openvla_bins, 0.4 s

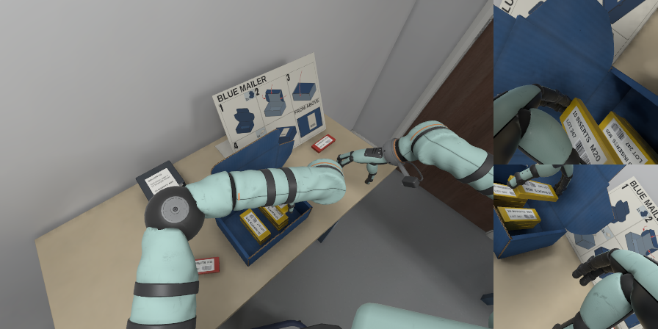R 298 28 653, 0 60 80, -85 -42 32, 68, tips 13 -1 105, 18 79 106, 3 79 105. L 81 86 647, -13 67 73, 62 63 -47, 81, tips 13 17 101, 18 -92 103, 4 -91 105. Base. Camera 695, -1 -60 -80

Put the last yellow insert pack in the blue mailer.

128 128 128 128 128 128 215 128 128 128 128 128 128 128 128 128 127 157 168 128 128 128 255 128 128 128 128 128 128 128 128 128 128 128 128
